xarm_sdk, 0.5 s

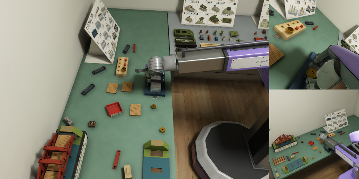R 725 -83 78, 0 0 -100, 9 -100 0, 24, tips 14 25 122, 24 66 123, 6 64 123, -9 31 78, -18 32 70. Base. Camera 758 807 975, 3 -66 -75, -100 -7 2
arm.set_servo_cartesian([724.7, -83.4, 77.6, 180.0, 0.2, 5.1])
arm.set_gripper_position(222)
arm.move_thumb(14.2, 25.5, 122.2)
arm.move_index(24.1, 66.0, 122.7)
arm.move_middle(5.9, 63.7, 122.8)
arm.move_ring(-8.7, 31.5, 78.3)
arm.move_little(-18.1, 32.4, 70.3)
base.move(0.0, 0.0, 0.0)

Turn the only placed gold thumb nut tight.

arm.set_servo_cartesian([724.9, -81.9, 76.7, 180.0, 0.0, -35.3])
arm.set_gripper_position(28)
arm.move_thumb(17.0, 47.4, 115.1)
arm.move_index(21.9, 56.8, 120.8)
arm.move_middle(5.9, 53.4, 119.1)
arm.move_ring(-8.7, 30.4, 74.3)
arm.move_little(-17.1, 31.4, 66.3)
base.move(-0.1, 0.0, 0.0)
